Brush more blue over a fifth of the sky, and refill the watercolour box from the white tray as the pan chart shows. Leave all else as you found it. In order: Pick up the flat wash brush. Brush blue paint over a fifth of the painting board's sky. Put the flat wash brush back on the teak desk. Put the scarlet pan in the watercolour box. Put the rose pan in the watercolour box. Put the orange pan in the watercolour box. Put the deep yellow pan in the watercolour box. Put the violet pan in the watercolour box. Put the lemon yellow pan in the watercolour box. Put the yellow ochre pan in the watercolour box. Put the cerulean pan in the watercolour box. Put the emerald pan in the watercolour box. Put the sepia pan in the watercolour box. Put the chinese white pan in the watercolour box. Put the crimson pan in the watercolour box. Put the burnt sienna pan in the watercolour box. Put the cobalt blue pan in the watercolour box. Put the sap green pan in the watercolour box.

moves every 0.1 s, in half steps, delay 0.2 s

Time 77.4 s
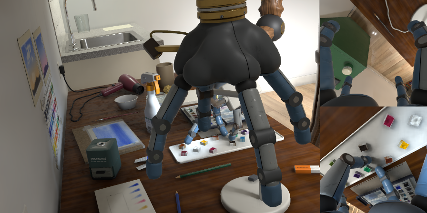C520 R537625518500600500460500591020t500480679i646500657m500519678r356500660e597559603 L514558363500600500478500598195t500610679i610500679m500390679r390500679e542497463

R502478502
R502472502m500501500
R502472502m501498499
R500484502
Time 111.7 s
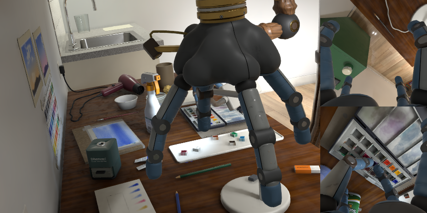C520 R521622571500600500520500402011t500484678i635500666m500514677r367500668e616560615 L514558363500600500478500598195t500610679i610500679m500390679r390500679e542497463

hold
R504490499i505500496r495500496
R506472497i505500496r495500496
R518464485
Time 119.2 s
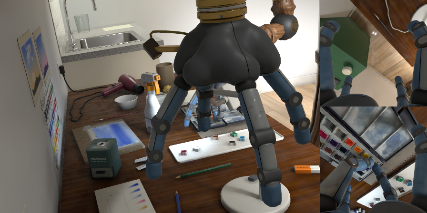C520 R533622547500600500520500402000t500488678i616500677m500508677r384500677e614560613 L514558363500600500478500598195t500610679i610500679m500390679r390500679e542497463

hold
Rt500509494i502500499m500488492r498500499
Rt500502497i514500492m500498497r486500493
Rt500494500i523500486m500509501r478500487
Rt500491502i519500488m500513503r480500487
Rt500491503i516500489m500513504r484500489
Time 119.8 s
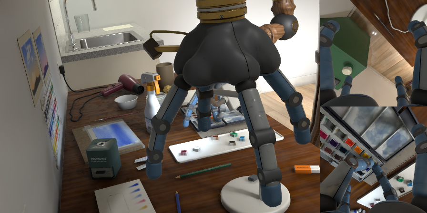C520 R533622547500600500520500402000t500488677i620500675m500508676r381500675e614560613 L514558363500600500478500598195t500610679i610500679m500390679r390500679e542497463

Ri511500491m500507502r489500492
Rt500499500r493500494
hold
R504490499i501500499m500502501
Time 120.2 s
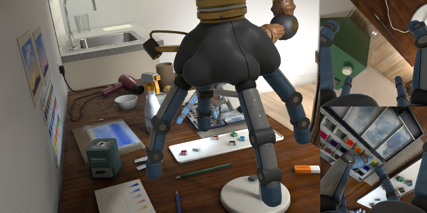C520 R533622547500600500520500402021t500479679i643500661m500519679r357500660e614560613 L514558363500600500478500598195t500610679i610500679m500390679r390500679e542497463

R506472499r499500499
R516464489500502500500m500501500
R536470474
R554482459
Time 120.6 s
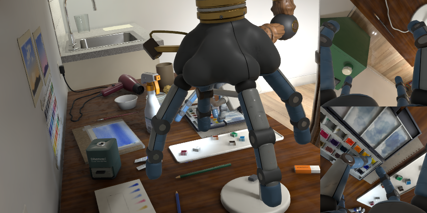C520 R533619547500600500520500402022t500479679i646500657m500521679r354500657e614560613 L514558363500600500478500598195t500610679i610500679m500390679r390500679e542497463

R567494449
R574502443
R576504443500502500500
R574504443
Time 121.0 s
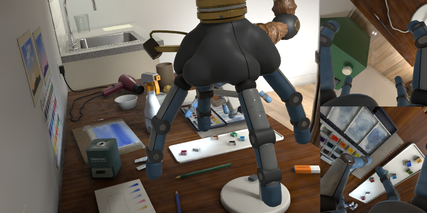C520 R544615538499600500519500402022t500479679i646500658m500521679r354500657e616560613 L514558363500600500478500598195t500610679i610500679m500390679r390500679e542497463

R574502443
R567502449498500498500
R558506456
R543514467
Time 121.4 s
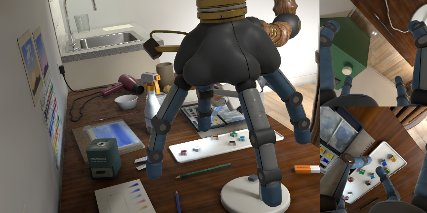C520 R561616525499600501518501402022t500479679i646500658m500521679r354500657e616560612 L514558363500600500478500598195t500610679i610500679m500390679r390500679e542497463

R527522481
R513520494
R504508499
hold
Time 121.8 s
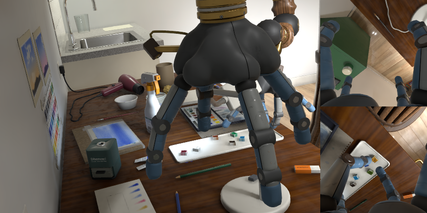C520 R571619517499600501518501402022t500479679i646500657m500521679r354500657e614560611 L514558363500600500478500598195t500610679i610500679m500390679r390500679e542497463

hold
R501504504500498500500
R501510504500494500500
R501512504
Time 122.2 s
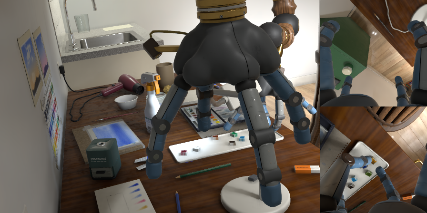C520 R571620517500600500518500402022t500479679i646500657m500521679r354500657e614560611 L514558363500600500478500598195t500610679i610500679m500390679r390500679e542497463

R501510504
R500508502
hold
R502500502
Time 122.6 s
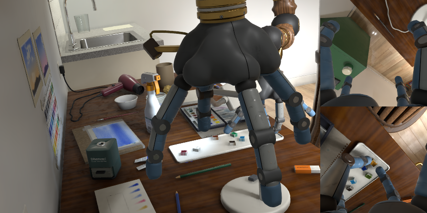C520 R571623517500600500521500402022t500479679i646500657m500521679r354500657e615560612 L514558363500600500478500598195t500610679i610500679m500390679r390500679e542497463

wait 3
Rt500505500m500495500
hold
Rt500505500m500495500
Rt500505500m500495500
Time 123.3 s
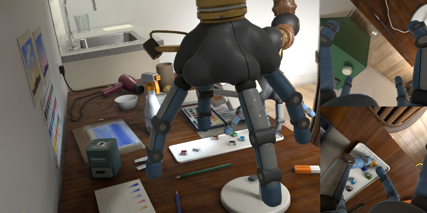C520 R571623517500600500521500402021t500480679i646500657m500521679r354500657e615560612 L514558363500600500478500598195t500610679i610500679m500390679r390500679e542497463

Rt500505500m500495500
Rt500501499m500498499
Rt500505497i497500502m500492495r503500503
Ri494500505r506500505
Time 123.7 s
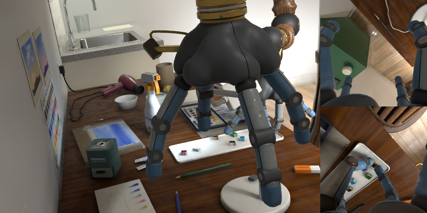C520 R571623517500600500521500402010t500486680i646500657m500516680r354500657e615560612 L514558363500600500478500598195t500610679i610500679m500390679r390500679e542497463

Rt500506497i493500506m500492496r507500506
Rm500494497r508500506
Rt500503499i493500505m500493497r508500506
Rt500504498i493500505m500492496r508500506
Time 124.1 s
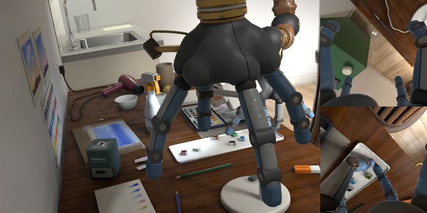C520 R571623517500600500521500402001t500490677i641500661m500511677r359500661e615560612 L514558363500600500478500598195t500610679i610500679m500390679r390500679e542497463

Rt500505497i492500505m500491495r508500505
R500492502i492500505m500490494r507500505
R501476504t500506496i492500505m500489493r506500504
R494460513t500507496i493500504m500488493r506500503
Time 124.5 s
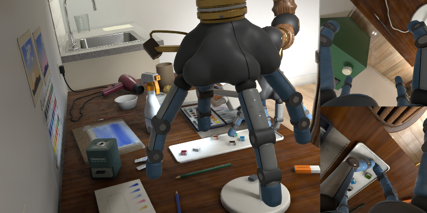C520 R571623517500600500521500402000t500491677i633500667m500511677r368500668e615560612 L514558363500600500478500598195t500610679i610500679m500390679r390500679e542497463

R481452530t500508495i494500504m500487492
R466460550t500509494i494500503m500486491r505500502
R451478569t500510494i494500503m500485491r505500503
R440492579i494500503r506500503
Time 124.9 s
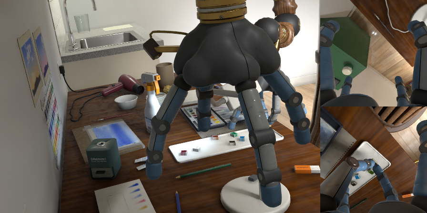C520 R569615520500600500521500402000t500490677i624500673m500510677r376500673e616560612 L514558363500600500478500598195t500610679i610500679m500390679r390500679e542497463

R439498583e523496506
R439498585e519498503
R439498583i498500501r502500501e509500503
R439498583
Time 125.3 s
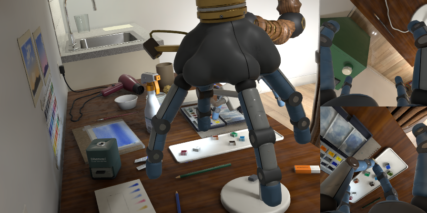C520 R556613536500600499521499402000t500490677i618500676m500509677r382500676e622559615 L514558363500600500478500598195t500610679i610500679m500390679r390500679e542497463

R439498583
R439500583502502502500
R441500583
R445506574
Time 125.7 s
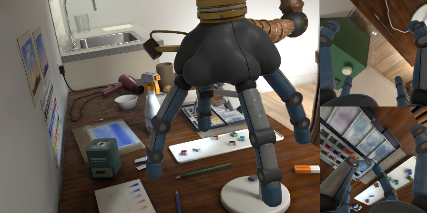C520 R542612554500600499521499402000t500490677i616500677m500509677r384500677e624559616 L514558363500600500478500598195t500610679i610500679m500390679r390500679e542497463

R457518560
R472528539
R487532518
R499524506
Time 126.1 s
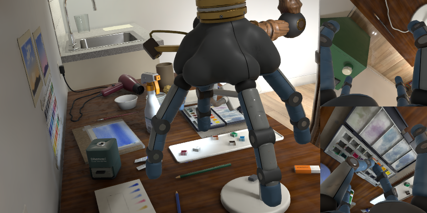C520 R530614570500600500520500402000t500490677i616500677m500509677r384500677e622560616 L514558363500600500478500598195t500610679i610500679m500390679r390500679e542497463

R503510504
hold
hold
hold
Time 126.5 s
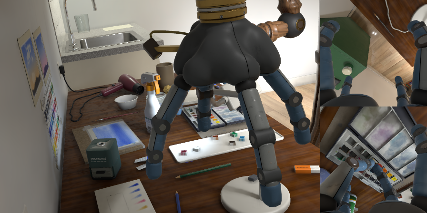C520 R528620572500600500520500402000t500490677i616500677m500509677r384500677e622560616 L514558363500600500478500598195t500610679i610500679m500390679r390500679e542497463

R500502502
R502504500
R502504500
R500504502
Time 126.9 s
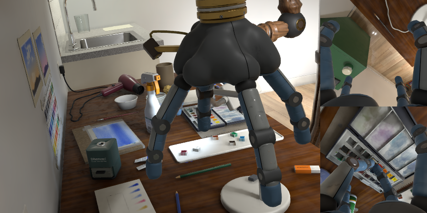C520 R528620572500600501520501402000t500490677i616500677m500509677r384500677e622560616 L514558363500600500478500598195t500610679i610500679m500390679r390500679e542497463

hold
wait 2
R502500502
R502502502
R502504502
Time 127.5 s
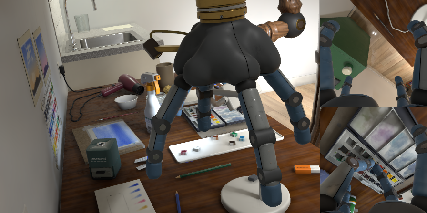C520 R528621572500600500520501402000t500490677i616500677m500509677r384500677e622560616 L514558363500600500478500598195t500610679i610500679m500390679r390500679e542497463

R502504502
hold
hold
hold
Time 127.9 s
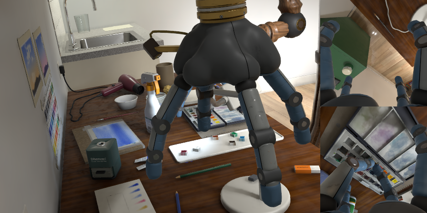C520 R528622572500600501520501402000t500490677i616500677m500509677r384500677e622559616 L514558363500600500478500598195t500610679i610500679m500390679r390500679e542497463

Rt500509495i502500499m500488492r498500499
Rt500501498i514500493m500497497r486500493
Rt500493501i521500488m500508501r478500487
Rt500490501i520500487m500511502r480500488
R501500504t500490502i514500489m500512503r484500489
Rt500495501i512500491m500507502r489500491
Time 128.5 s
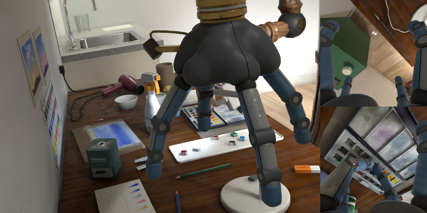C520 R528622572500600501520501402002t500488677i628500671m500510676r372500671e622559616 L514558363500600500478500598195t500610679i610500679m500390679r390500679e542497463

hold
hold
R502488500r496500496
R503470495500502500500
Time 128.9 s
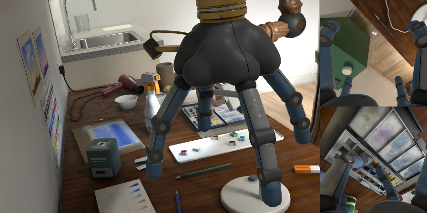C520 R528622572500600500520501402022t500479679i644500659m500521679r357500660e622559616 L514558363500600500478500598195t500610679i610500679m500390679r390500679e542497463

R508464476500506500500
R516472451500512500500r495500496
R522482427500518500500
R528494414498522498500r497500497
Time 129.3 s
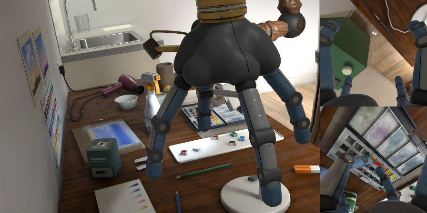C520 R529617570500600500518501402022t500479679i646500658m500521679r357500661e622560616 L514558363500600500478500598195t500610679i610500679m500390679r390500679e542497463

R529500408498522498500
R531502408498522500500
R529502408498522500500
R531502408498522500500
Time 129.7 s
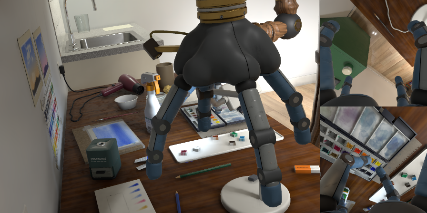C520 R535615551500600501502501400022t500479679i646500658m500521679r354500657e617560614 L514558363500600500478500598195t500610679i610500679m500390679r390500679e542497463

R529500406498522500500
R529502408498522498500
R528504414498520498500
R524506425498518500500
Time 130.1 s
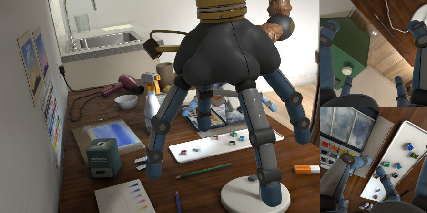C520 R541615530499600501484501401022t500479679i646500658m500521679r354500657e607560610 L514558363500600500478500598195t500610679i610500679m500390679r390500679e542497463

R519510442496514501500
R511518466496508499500
R506518485
R502508498
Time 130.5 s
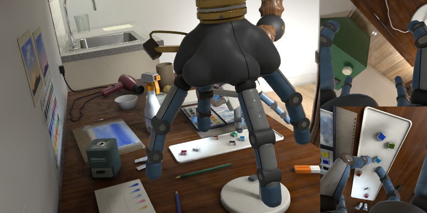C520 R547617513499600502470501405022t500479679i646500658m500521679r354500657e597559604 L514558363500600500478500598195t500610679i610500679m500390679r390500679e542497463

R500502502498500500500
hold
hold
R499502504
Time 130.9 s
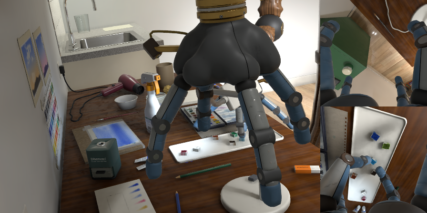C520 R547620511500600500469500405022t500479679i646500658m500521679r354500657e596559603 L514558363500600500478500598195t500610679i610500679m500390679r390500679e542497463

R499506506
R499510506
R501514504
R500510502
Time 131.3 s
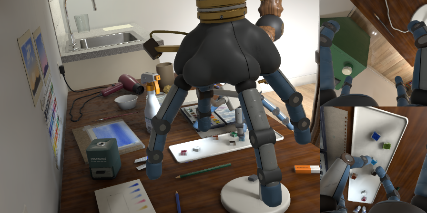C520 R547621511500600500469500405022t500479679i646500658m500521679r354500657e597559603 L514558363500600500478500598195t500610679i610500679m500390679r390500679e542497463

R500504502
hold
hold
hold
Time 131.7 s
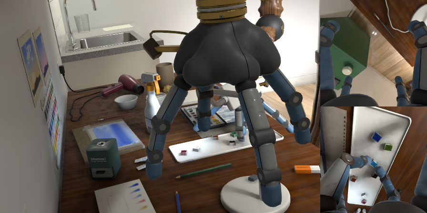C520 R547623512500600500469500405022t500479679i646500658m500521679r354500657e597559603 L514558363500600500478500598195t500610679i610500679m500390679r390500679e542497463

Rt500505500m500495500
hold
Rt500505500m500495500
Rt500505500m500495500
Rt500505500m500495500
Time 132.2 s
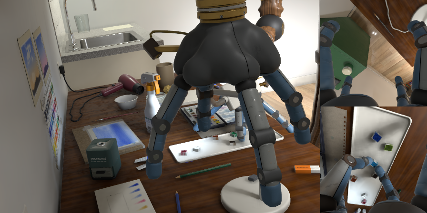C520 R547623512500600500469500405014t500483679i646500658m500517679r354500657e597559603 L514558363500600500478500598195t500610679i610500679m500390679r390500679e542497463

Rt500502499m500496498r501500501
Rt500505496i497500503m500492494r504500504
Ri494500505r507500506
Rt500507497i492500506m500492497
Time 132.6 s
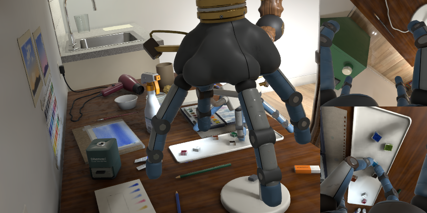C520 R547623512500600500469500405010t500485680i646500658m500515679r354500657e597559603 L514558363500600500478500598195t500610679i610500679m500390679r390500679e542497463

R502500502i494500505m500493498
Rt500504499i493500505m500493497r505500504
Rt500505498i493500505m500492496r507500505
Rt500505497i493500505m500491495r507500505
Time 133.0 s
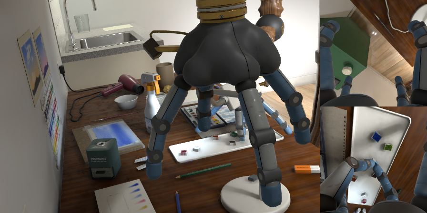C520 R547623512500600500469500405000t500490677i638500664m500510677r361500663e597559603 L514558363500600500478500598195t500610679i610500679m500390679r390500679e542497463

R502494502t500506497i493500505m500489494r506500504
R502480502500498500500t500507496i493500504m500488493r506500504
R496464513500496500500t500508495m500487492r506500504
R487458533500492500500i495500503m500487492r506500504
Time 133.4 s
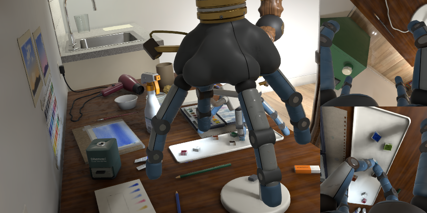C520 R547622512500600500469500405000t500490678i630500670m500510677r368500669e597559603 L514558363500600500478500598195t500610679i610500679m500390679r390500679e542497463

R476466553500486500500t500510494i494500503m500486491r505500503
R469482572500480500500t500511493i494500503m500485490r504500502
R463496583500478500500i494500503r503500502
R462502587502476500500i495500502r504500502
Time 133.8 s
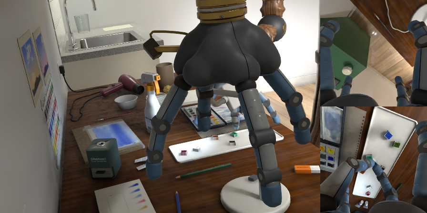C520 R543614520500600500478500403000t500490678i622500674m500509677r375500673e599559605 L514558363500600500478500598195t500610679i610500679m500390679r390500679e542497463

R461504585502474500500
R463504585502474502500
R463500583502474502500i499500501r502500501
R463492581502474502500
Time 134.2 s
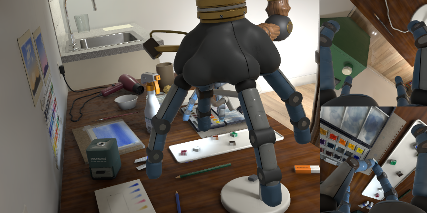C520 R534615538500600499497499400000t500490678i616500676m500509677r380500675e607560610 L514558363500600500478500598195t500610679i610500679m500390679r390500679e542497463

R467494572500476500500
R473510559500482500500r502500501
R482522539502488502500
R493528519
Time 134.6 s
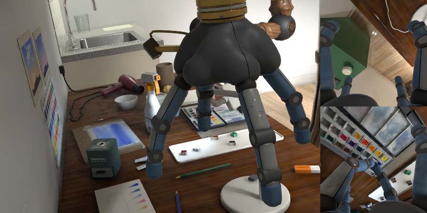C520 R526614555500600499516499401000t500490678i616500677m500509677r381500676e611560613 L514558363500600500478500598195t500610679i610500679m500390679r390500679e542497463

R501522506
R502508502500500500500
hold
hold
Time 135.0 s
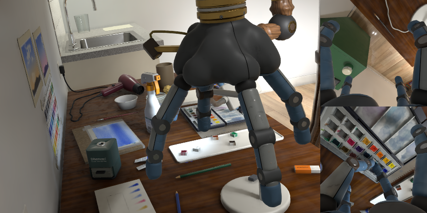C520 R524620558500600500520500402000t500490677i616500677m500509677r382500677e612560613 L514558363500600500478500598195t500610679i610500679m500390679r390500679e542497463

R500502502
R500506502
hold
R500502502
hold
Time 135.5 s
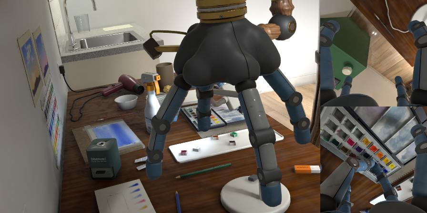C520 R524620558500600500520500402000t500490677i616500677m500509677r382500677e612560613 L514558363500600500478500598195t500610679i610500679m500390679r390500679e542497463

R502500502
hold
hold
R500500502
R500502502
